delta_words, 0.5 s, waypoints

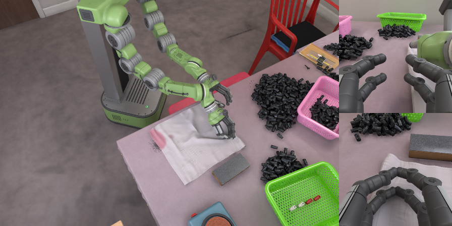R 290 1060 563, 57 53 -62, -73 0 -68, 0, tips 18 -2 146, 18 7 146, -18 4 146, -18 -5 145. L 275 1017 717, 59 23 -77, -79 1 -61, 30, tips 18 23 147, 18 -23 147, -18 -23 147, -18 23 147. Camera 1087, 0 84 55, 100 0 0

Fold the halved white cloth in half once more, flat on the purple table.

R right 4 down 1 away 10 tipaway 0 open 1t500531477i500456465m500456463r500542467 L right 0 open 1t500500500i500500500m500500500r500500500
